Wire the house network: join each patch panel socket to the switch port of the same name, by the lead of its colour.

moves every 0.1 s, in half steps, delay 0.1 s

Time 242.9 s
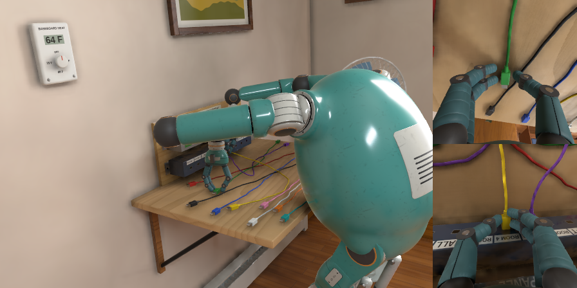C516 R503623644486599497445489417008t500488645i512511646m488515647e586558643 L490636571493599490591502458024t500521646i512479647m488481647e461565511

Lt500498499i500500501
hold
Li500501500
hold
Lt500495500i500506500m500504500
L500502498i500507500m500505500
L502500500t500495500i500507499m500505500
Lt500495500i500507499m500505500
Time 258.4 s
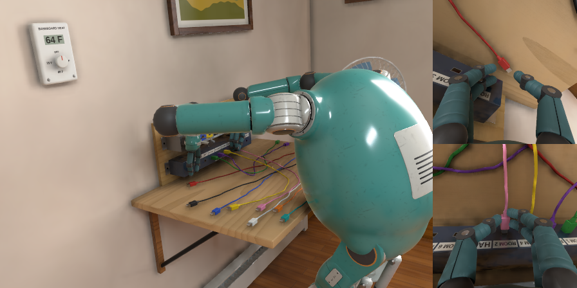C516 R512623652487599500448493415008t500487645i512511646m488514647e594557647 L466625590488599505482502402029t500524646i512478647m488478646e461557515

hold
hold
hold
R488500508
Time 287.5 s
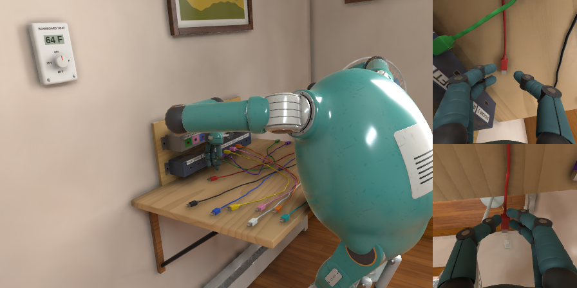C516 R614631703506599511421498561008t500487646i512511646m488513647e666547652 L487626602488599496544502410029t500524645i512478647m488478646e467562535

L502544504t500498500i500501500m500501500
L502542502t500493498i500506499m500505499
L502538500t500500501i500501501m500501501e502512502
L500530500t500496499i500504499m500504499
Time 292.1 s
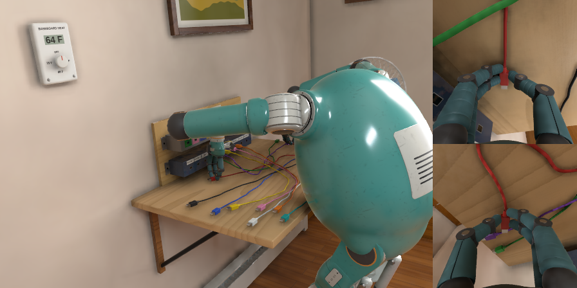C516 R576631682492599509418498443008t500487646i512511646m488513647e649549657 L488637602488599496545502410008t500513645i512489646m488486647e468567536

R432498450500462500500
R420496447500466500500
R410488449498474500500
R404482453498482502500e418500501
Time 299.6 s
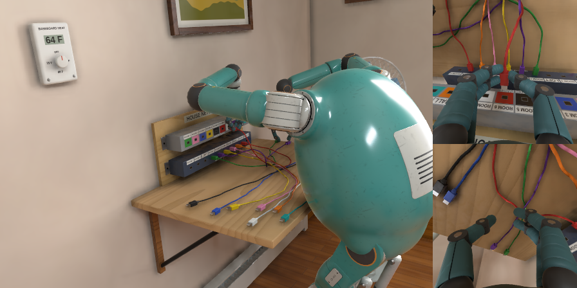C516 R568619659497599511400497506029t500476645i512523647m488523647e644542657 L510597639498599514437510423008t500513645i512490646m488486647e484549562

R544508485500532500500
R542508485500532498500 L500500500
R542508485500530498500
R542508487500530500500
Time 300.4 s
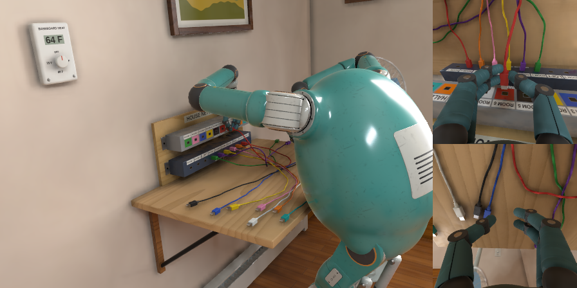C516 R587622652504599511414498551029t500476645i512523647m488523647e657541654 L508597640498599514436510423008t500513645i512490646m488486647e484549562

R542508487500530500500
R542508487500532498500
R540508485500530498500
R534506489500524500500
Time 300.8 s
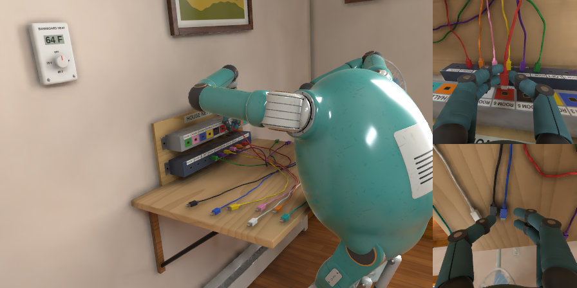C516 R596624649507599510428498570029t500476645i512523647m488523647e664541652 L508597640498599514436510423008t500513645i512490646m488486647e484549562

R524504491500518500500
R512502496
hold
R500500500
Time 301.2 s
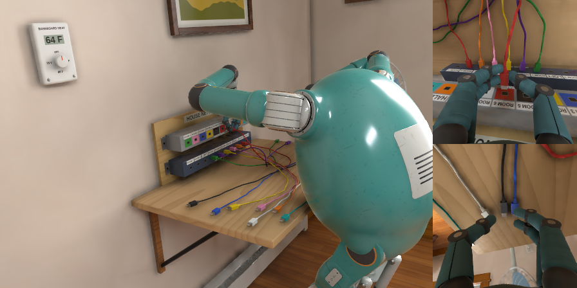C516 R601624648508599509436498577029t500476645i512523647m488523647e666541651 L508597640498599514436510423008t500513645i512490646m488486647e484549562

hold
hold
L492500506500500496500
L484502511502502494500
L482502513
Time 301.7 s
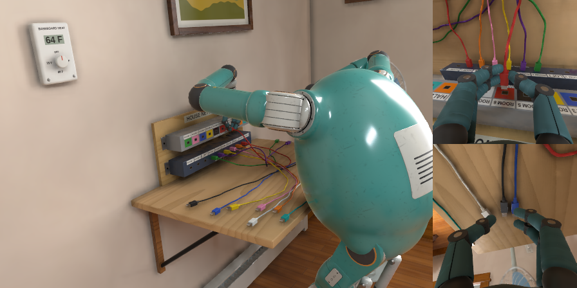C516 R601624648508599509436498577029t500476645i512523647m488523647e666541651 L507597641500599515436512424008t500513645i512490646m488486647e484550562

L482500513502502498500
L484498513
L486500510
hold
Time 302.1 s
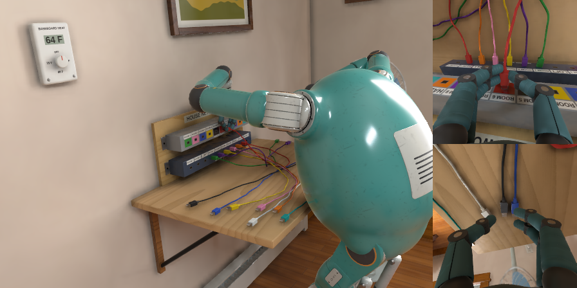C516 R601624648508599509436498577029t500476645i512523647m488523647e666541651 L504597643502599515436513425008t500513645i512490646m488486647e485550563

L494500504
hold
hold
L490500508
L484500513
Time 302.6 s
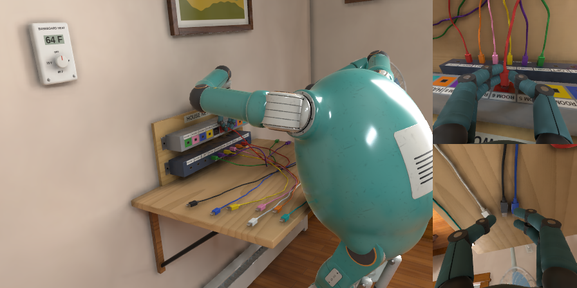C516 R601624648508599509436498577029t500476645i512523647m488523647e666541651 L503597643502599515436513425008t500513645i512489646m488486647e485550563

L480500515
L477500517
hold
hold
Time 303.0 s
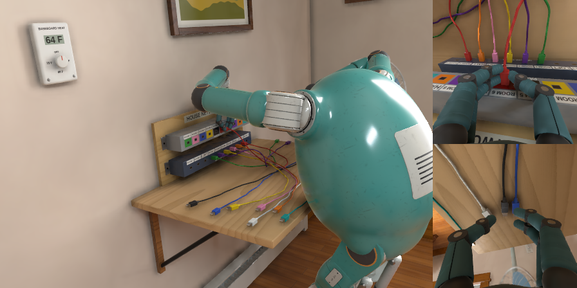C516 R601624647508599509436498577029t500476645i512523647m488523647e666541651 L502597644502599514435512425008t500513645i512490646m488486647e486550564

hold
L488500508e498490498
Re496492500 L494500504
L498500502
L502500498
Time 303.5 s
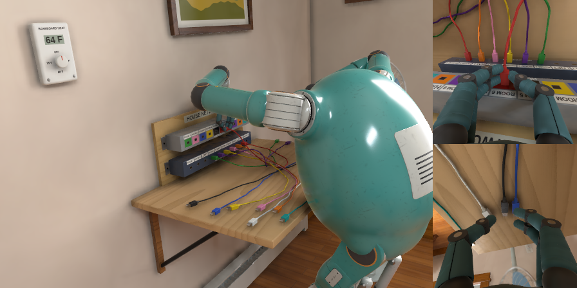C516 R601624648508599509436498577029t500476645i512523647m488523647e666540651 L502597644502599515435513425008t500513645i512490646m488486647e486549563

hold
L502500500
Lt500489496i500508497m500509497
hold
hold
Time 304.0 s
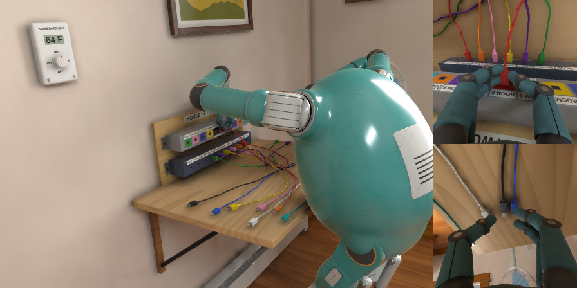C516 R601624648508599509436498577029t500476645i512523647m488523647e666540651 L502597644501599516436513424008t500513645i512490646m488486647e485549563

R487514484500502500500i500499500 Lm500510496
R473530471t500504499i500495499m500496499 Lt500488495i500509496
R469538465500502500500t500503500i500496500m500497500 Lt500486494i500510496m500512496
R473540469500502500500t500503499i500497499m500497499 Lt500484493i500511495m500513495
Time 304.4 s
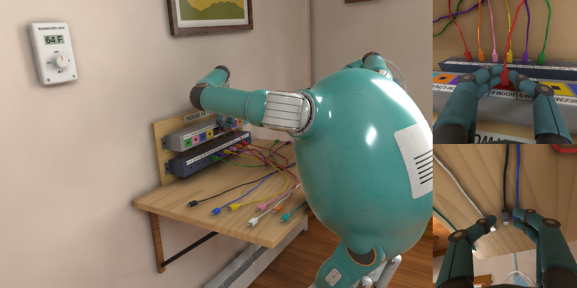C516 R596630643508599509437498578024t500479645i512520646m488521646e659544654 L502597644501599515436513424008t500513645i512490646m488486647e485549563

R483542481t500509498i500493498m500493499 Lt500486494i500510496m500512496
R494536492t500501500i500498500m500499500 Lt500485493i500511495m500513495
R500522498t500505499i500495499m500496499 Lt500484493i500512495
Rt500496502i500503501m500502501
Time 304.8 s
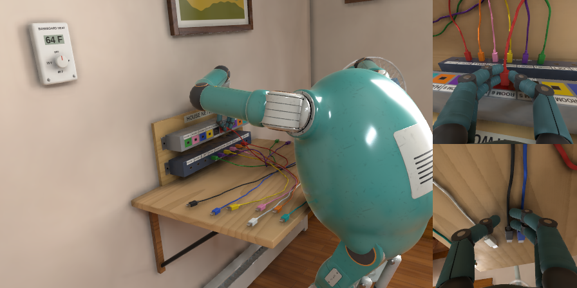C516 R594637640508599509438498578016t500483644i512515645m488517646e655548656 L502597644501599516436513424008t500513645i512490646m488486647e485549563

Ri500505502
Ri500506502
Ri500506502
Rt500496501i500507502
Rt500495501
Rt500495502i500507503
R502504502t500495502i500507503
R506502510i500508503
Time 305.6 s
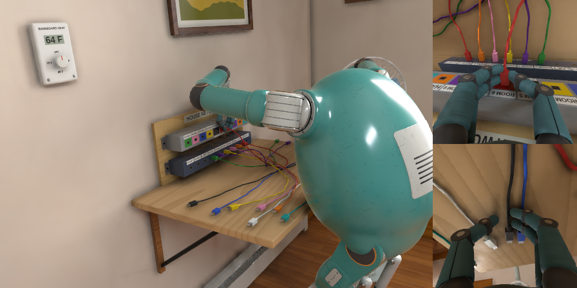C516 R594636640508599509437498578020t500481645i512517646m488518646e655548656 L502597644501599516436513424008t500513645i512490646m488486647e485549563

R513502520
R521504523t500497501i500507502
R527504521
R527504521t500499500
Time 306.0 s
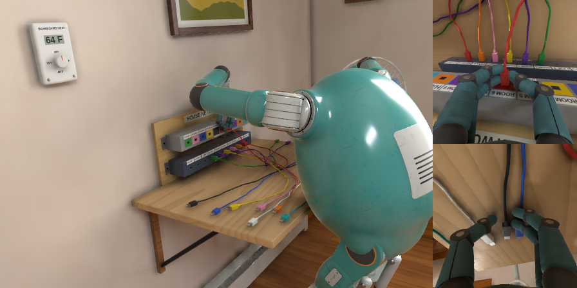C516 R597636644508599509437498578025t500477646i512522647m488518646e659547654 L502597644501599516436513424008t500513645i512490646m488486647e485549563

R525504519i500503501
R518504511t500501500i500502501
Ri500501501
Rt500502500
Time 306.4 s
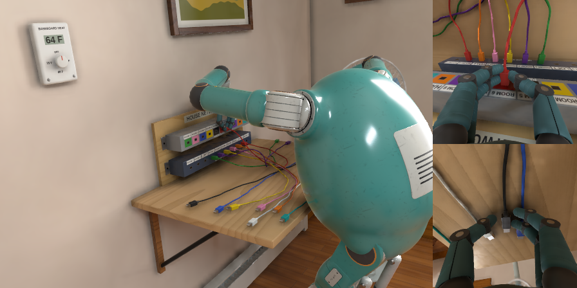C516 R600636646508599509437498578026t500478646i512523647m488518646e663546653 L502597644501599516436513424008t500513645i512490646m488486647e485549563

R504504502i500499500
hold
Rt500501499i500498500
Ri500498500
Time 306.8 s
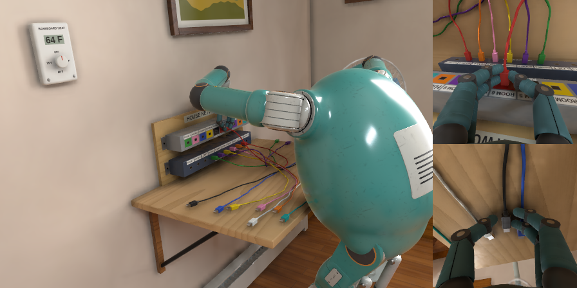C516 R600636646508599509437498578024t500479646i512522647m488518646e663546653 L502597644501599516436513424008t500513645i512490646m488486647e485549563

Rt500501499i500497500
hold
Ri500497500
Ri500497500
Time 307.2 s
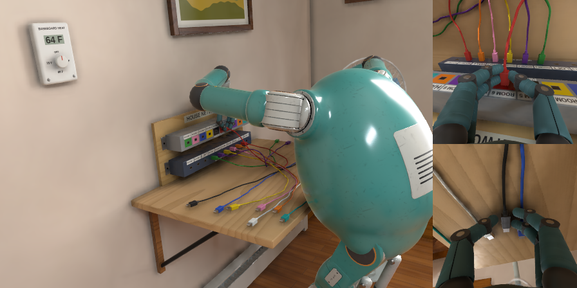C516 R600636646508599509437498578022t500480645i512521647m488518646e663546653 L502597644501599516436513424008t500513645i512490646m488486647e485549563

Rt500503500i500494499m500496500
R502502500t500504500i500493499m500495500
R500500500
Rt500504500i500495500m500495500
Rt500504500i500496500m500495500
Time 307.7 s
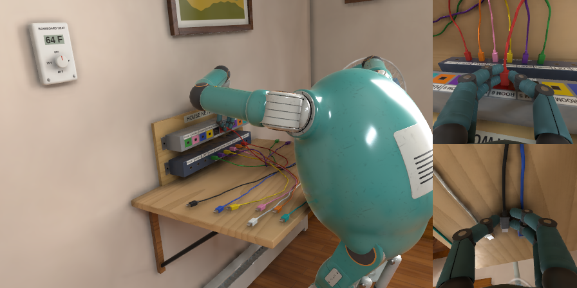C516 R600636646508599509438498578014t500483645i512515646m488515647e662546653 L502597644501599516436513424008t500513645i512490646m488486647e485549563

Rt500499500i500496500m500500499
Ri500495500m500501499
Ri500495500
Rt500507498i500498499m500494499
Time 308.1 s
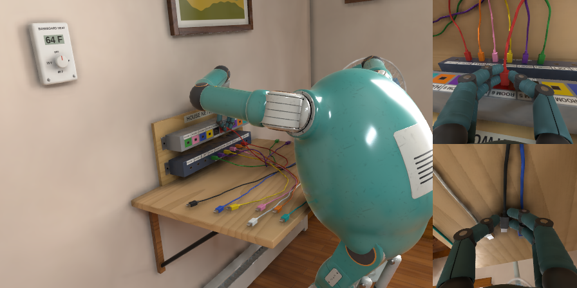C516 R600636646508599509437498578013t500483645i512511647m488514646e662546653 L502597644501599516436513424008t500513645i512490646m488486647e485549563

Rt500514495i500495497m500490497
Rt500518493i500490495m500487496
Rt500515493i500488494m500487495
Rt500515493i500489495
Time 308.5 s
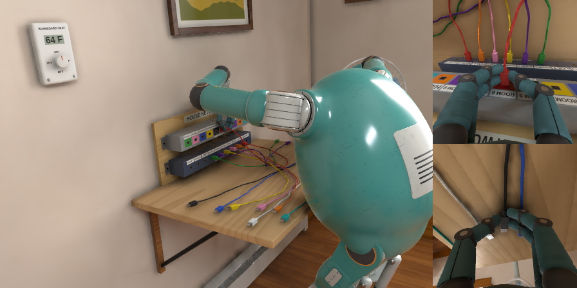C516 R600636646508599509437498578009t500486645i512511646m488513646e662546653 L502597644501599516436513424008t500513645i512490646m488486647e485549563

hold
hold
R494482504500492500500 Lt500486494i500510496m500512495
R486464508500482500500 Lt500496497i500501498m500504497
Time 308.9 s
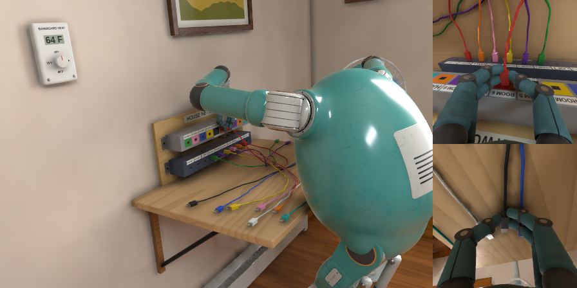C516 R600636646508599509437499578008t500486645i512510646m488513646e662546653 L502597644501599516436513424008t500513645i512490646m488486647e485549563

R478468513500474500500 Lt500506500i500491500m500495499
R474484515500468500500e486488504 L502498498t500510500i500488500m500492499
R472494515500464500500 L504478492t500510501i500488501m500491500
R470498515500462500500 L507460482500498500500i500494501m500494501
